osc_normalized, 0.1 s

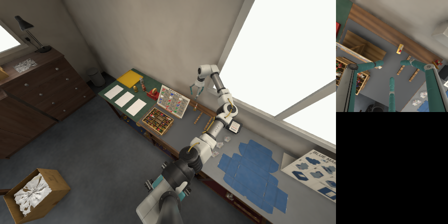R 372 -745 290, 1 2 -100, -98 -18 -1, 59, tips 0 -36 200, 31 18 199, -31 18 200. Base. Head -44 58. Camera 40 -61 1140, 38 -36 -85, -69 -72 0

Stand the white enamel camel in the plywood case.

[-0.038, -0.069, -0.152, -0.006, 0.004, 0.044, 0.32, 0.000, 0.000, 0.000, 0.000, 0.000, 0.000, 0.000, 0.000, 0.000, 0.000, 0.000, 0.000, 0.000, 0.000]
